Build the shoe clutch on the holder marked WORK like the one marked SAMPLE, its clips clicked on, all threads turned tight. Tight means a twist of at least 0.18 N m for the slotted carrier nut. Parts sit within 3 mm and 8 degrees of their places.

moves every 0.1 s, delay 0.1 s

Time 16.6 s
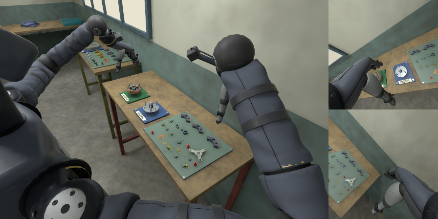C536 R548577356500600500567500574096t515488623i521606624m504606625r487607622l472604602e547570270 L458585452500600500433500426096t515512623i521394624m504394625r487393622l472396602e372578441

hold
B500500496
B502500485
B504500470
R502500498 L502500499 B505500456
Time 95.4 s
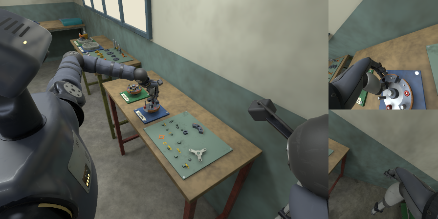C536 R561578286500600500595500530096t515488623i521606624m504606625r487607622l472604602e516570212 L485648480500600500458500409016t515470624i524438625m506438625r490457556l478458551e396579451

L499501499500497500500
L499501499500494500500
L499501499500494501500
L499501499500494501500
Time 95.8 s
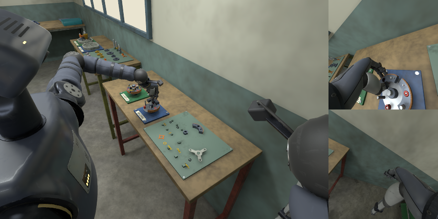C536 R561577286500600500595500530096t515488623i521606624m504606625r487607622l472604602e516570212 L484649480500600500463500407016t515470624i524438625m506438625r490457556l478458551e397580452

L499500499500496500500
L500499500
L500500500500503500500
L500501500500505500500
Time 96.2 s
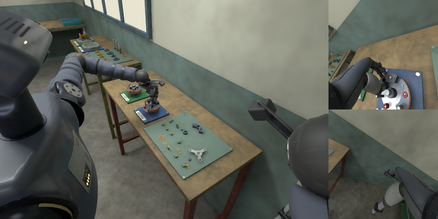C536 R561578286500600500595500530096t515488623i521606624m504606625r487607622l472604602e516570212 L484649480500600500467500405016t515470624i524438625m506438625r490457556l478458551e397580452

L500501501500505500500
L500500501500503500500
L500500500
hold
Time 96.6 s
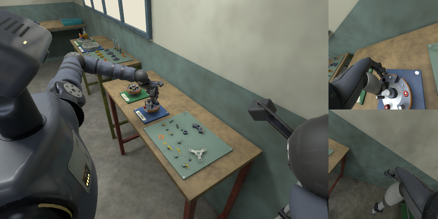C536 R561578286500600500595500530096t515488623i521606624m504606625r487607622l472604602e516570212 L484650480500600500461500408016t515470624i524438625m506438625r490457556l478458551e397580451

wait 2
L500501500
L500503500t502488497i499506498m500505499
Lt501496499i500502499m500502499
Lt500501500i500499500m500499500
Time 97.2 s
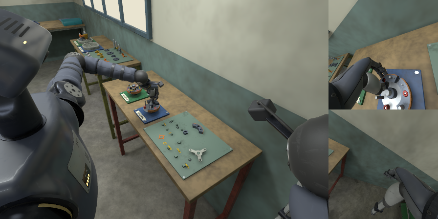C536 R561578286500600500595500530096t515488623i521606624m504606625r487607622l472604602e516570212 L484651480500600500461500408017t515470624i524438625m506438625r490457556l478458551e397580452

Lt500502500i500498500m500498500
Lt500502500i500498500m500498500
hold
Lt500502500i500499500
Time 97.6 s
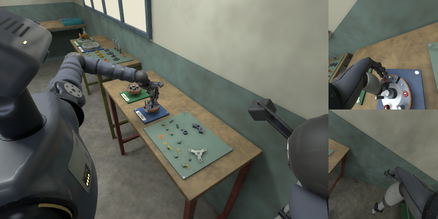C536 R561577286500600500595500530096t515488623i521606624m504606625r487607622l472604602e516570212 L484651480500600500461500408020t515471624i524436625m506435625r490457556l478458551e397580452

hold
Lt500503500
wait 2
L500498499t500504500
L500494499t500508501i500495500m500495500r500500501l500500501
L500483500t500509501i500494500r500500503l501502503
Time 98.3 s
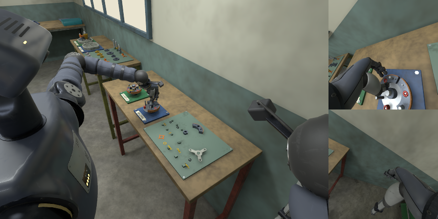C536 R561578286500600500595500530096t515488623i521606624m504606625r487607622l472604602e516570212 L484650480500600500461500408024t515474624i524435625m507434625r490457556l478458551e397580452

L502473498500501500500t500508501m500495500r500501504l501503504
L515472487500505500500t500501500r500502507l500501503
L530477476500509500500t500498500r500501504l500501502
L542489468500513500500t500497500r500499503l500500502
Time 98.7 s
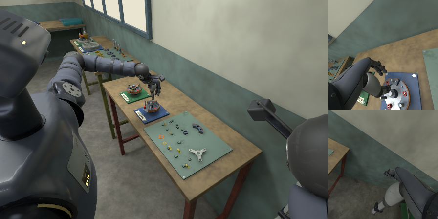C536 R560577286500600500595500530096t515488623i521606624m504606625r487607622l472604602e516570212 L489640476500600500457500410035t515480625i524430625m507430626r490459562l478460555e397579451

L548500463500516500500r500500502
L550508461500517500500r500501503l500500502
L549511462500518500500e540526500
L548513462500518499500l500500502
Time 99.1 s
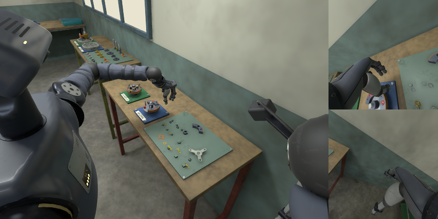C536 R561578286500600500595500530096t515488623i521606624m504606625r487607622l472604602e516570212 L512641458499600500434499425033t515477625i524430625m507429626r490460565l478460557e416594453

L548514462500518499500
L547516462500518500500
L546515463500517500500l501500501
L542514467500513499500
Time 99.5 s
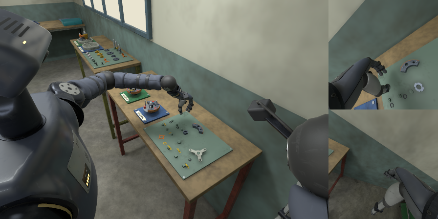C536 R561577286500600500595500530096t515488623i521606624m504606625r487607622l472604602e516570212 L531647444499600500418499443033t515477625i524430625m507429626r490460566l478460559e430602451

L535513472500510499500
L524514480500506499500
L515513488500503499500
L507510494
